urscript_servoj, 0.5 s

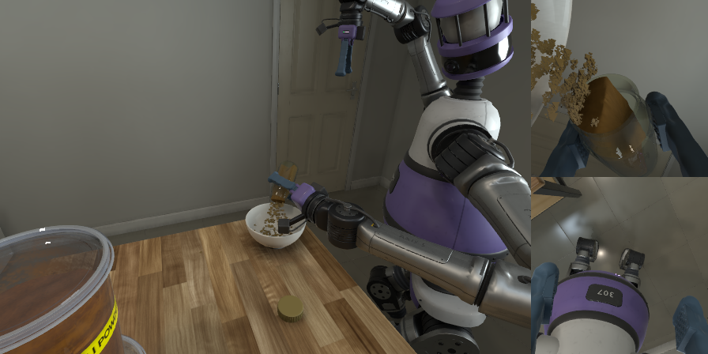R joints 153 2 -113 69 -26 100 -121, 377 9 384, 0 0 -100, 0 -100 0, 100. L joints 120 114 -130 129 -14 12 -148, 438 367 135, 85 -53 -3, 33 47 82, 47. Torso joints 193. Camera 224 938 451, 37 -82 -43, -91 -41 1
servoj([2.6658, 0.0388, -1.9780, 1.2092, -0.4563, 1.7456, -2.1124]) # right
rq_move(0) # right
servoj([2.0886, 1.9820, -2.2715, 2.2528, -0.2499, 0.2116, -2.5794]) # left
rq_move(136) # left
set_torso([0.193])

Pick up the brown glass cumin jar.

servoj([2.1825, 2.0188, -2.3538, 2.2020, -0.0649, 0.2844, -2.4324]) # left
rq_move(161) # left
